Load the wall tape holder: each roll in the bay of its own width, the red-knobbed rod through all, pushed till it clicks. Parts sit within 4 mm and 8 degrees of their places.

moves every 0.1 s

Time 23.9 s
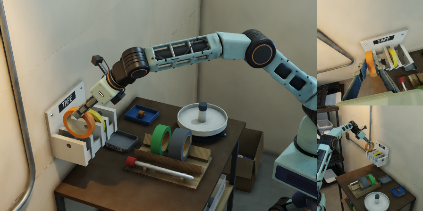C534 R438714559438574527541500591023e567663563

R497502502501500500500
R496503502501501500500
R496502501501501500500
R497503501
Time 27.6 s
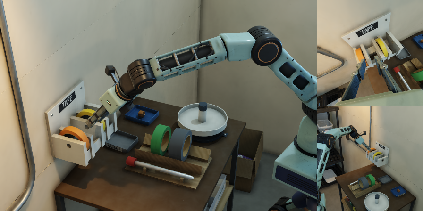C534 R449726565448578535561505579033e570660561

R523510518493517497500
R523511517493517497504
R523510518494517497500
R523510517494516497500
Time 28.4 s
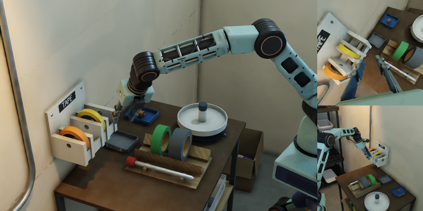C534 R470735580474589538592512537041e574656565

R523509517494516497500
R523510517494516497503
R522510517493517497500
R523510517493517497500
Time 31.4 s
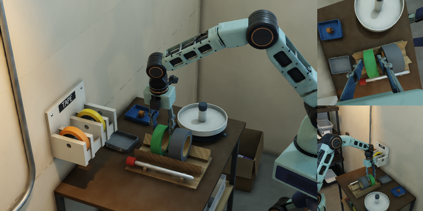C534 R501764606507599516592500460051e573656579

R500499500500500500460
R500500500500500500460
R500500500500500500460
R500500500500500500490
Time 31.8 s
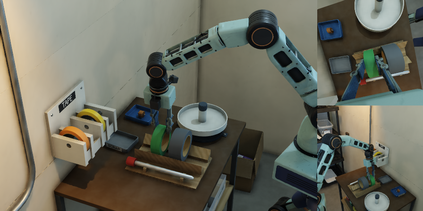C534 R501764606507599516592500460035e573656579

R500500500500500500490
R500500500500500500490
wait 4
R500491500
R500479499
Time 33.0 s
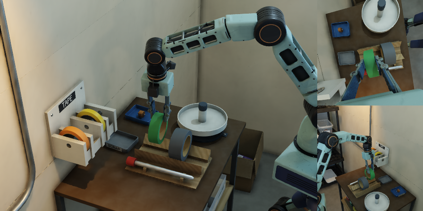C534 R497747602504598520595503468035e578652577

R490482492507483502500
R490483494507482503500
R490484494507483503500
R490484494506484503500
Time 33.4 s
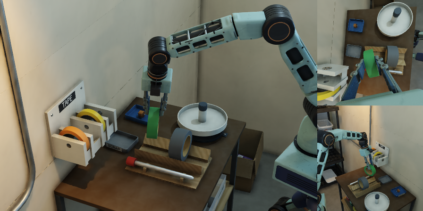C534 R493740599493595530600509495035e582650574

R489484493506483503500
R491484493507483502500
R491484493507483502500
R490484494506483503500
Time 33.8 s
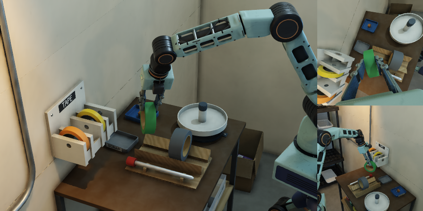C534 R488733596481591536597511523035e587647572

R489483494506483503500
R490483493507483503500
R490484493507483503500
R490484493507483503500
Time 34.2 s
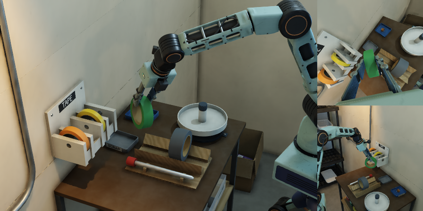C534 R484726593467586538587512548035e592644572

R490484493507483502500
R490484493506484502500
R490484493506483503500
R491483494507483503500
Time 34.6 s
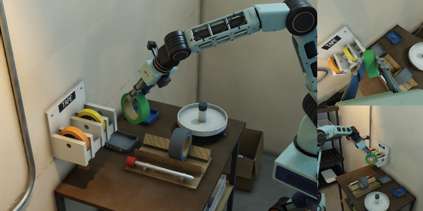C534 R479719590454581536571509570035e596642572

R490483493507483503500
R489484493507483503500
R485485496507483503500
R479486499506484502500
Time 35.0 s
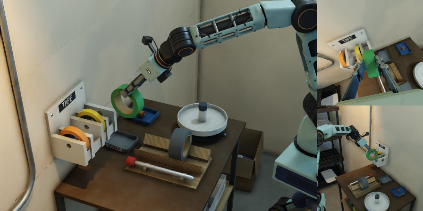C534 R473712588442575531550503587035e600641573

R469493505504488502500
R462500512503492502500
R463504514502496501500
R472504512
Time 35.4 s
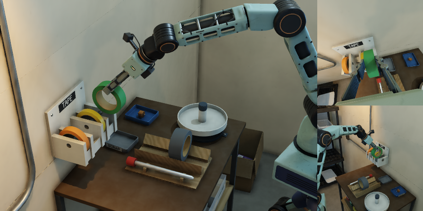C534 R458712592439574527541500591035e590645576

R482503507
R489502505
R494500503
hold
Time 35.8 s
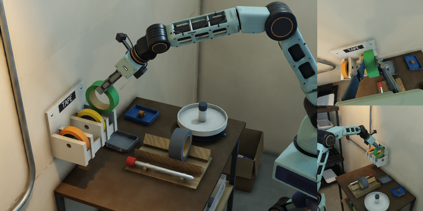C534 R453713594438574527541500591035e584648577

hold
R501500500
hold
R499501501
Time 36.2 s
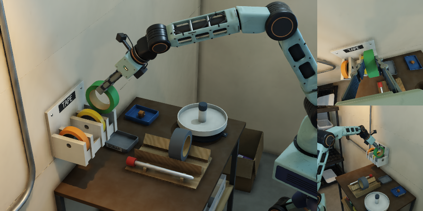C534 R453713594438574528541500591035e584648577

R497502501500499500500
R496503501
R497504501
R498505501
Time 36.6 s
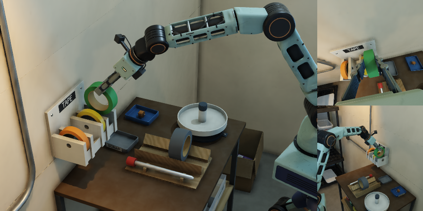C534 R452715595438574527540500592035e583649577

R499505501
R499504501
R499504500
hold
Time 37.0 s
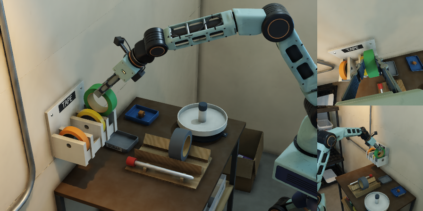C534 R451717595438574527540500592035e582650577

R500501500
hold
hold
R499505501
R497511501
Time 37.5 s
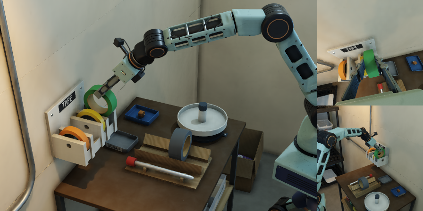C534 R451719596438574527540500592035e582650577

R495517502
R494520502
R494522502
R495520502
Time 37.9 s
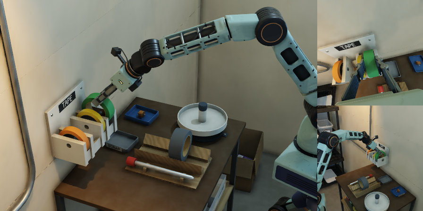C534 R448728596438574527540500592035e578652577

R496517502
R497512502
R498508501
R499505501
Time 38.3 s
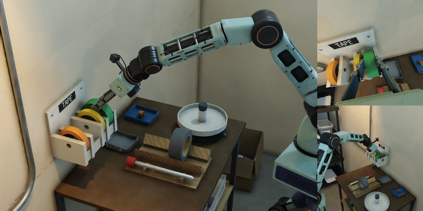C534 R447733597438574527540500592035e575654577

R500503500
R500502500500500501510
R500501500500500501505
R500500500500500500500
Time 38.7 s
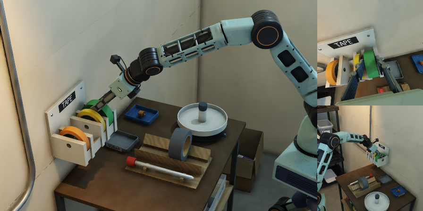C534 R447734597437573527540500592040e575654576

hold
hold
hold
R505492498
R512484495
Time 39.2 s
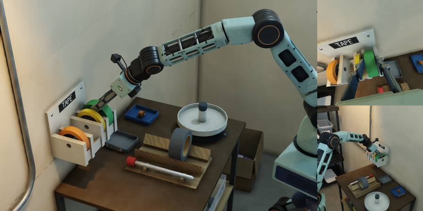C534 R449731597437573527540500592040e576654576

R520475492500501500500
R526473491499503499503
R529483494496509498500
R528497498494515497505e513492496
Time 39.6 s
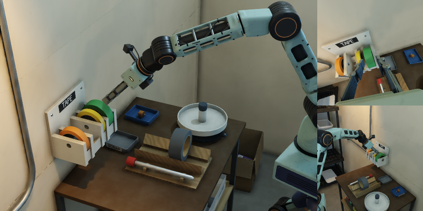C534 R460723594441575530548503587045e586647574

R525507500493517497500e507496496
R523510501493517497500
R523510501494517497500
R523510501494517497503
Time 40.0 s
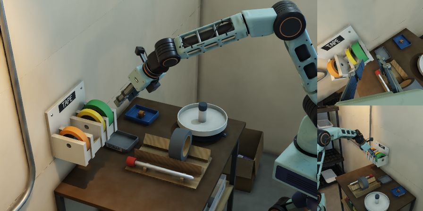C534 R471726594453580536570509571047e589646572

R524511501493517497500
R523510502493517497500
R523510501493517497500
R523510500493516497504
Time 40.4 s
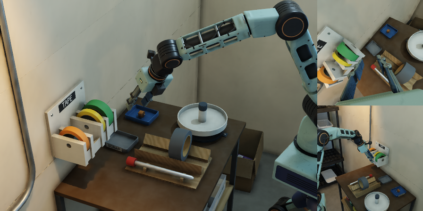C534 R481731594465586538586512550050e590645571

R523510501493517497500
R523510502493517497500
R523511501494517496500
R523510501494517496504
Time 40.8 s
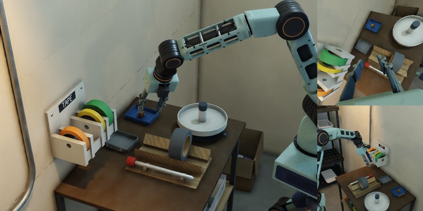C534 R491735595479591536596512525054e590645571

R523510500493517497500
R523510501493517497500
R524510501493517497500
R523510501493516497504
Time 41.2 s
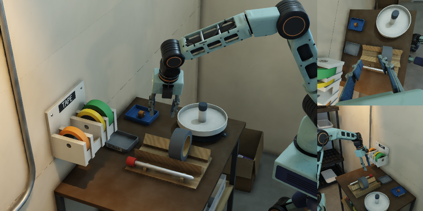C534 R502740595492595530600509498058e591645572

R524510501493516497500
R522510501494516497500
R521509500494516497500
R520508500494515497503
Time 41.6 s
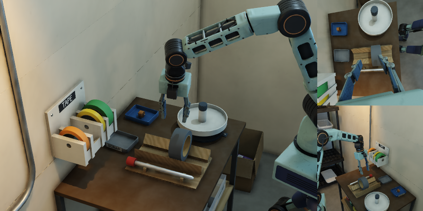C534 R512744595502598522596504473062e592644573

R516507501495512498500
R513506501496509498500
R509504500497506499500
R505502500498504499500
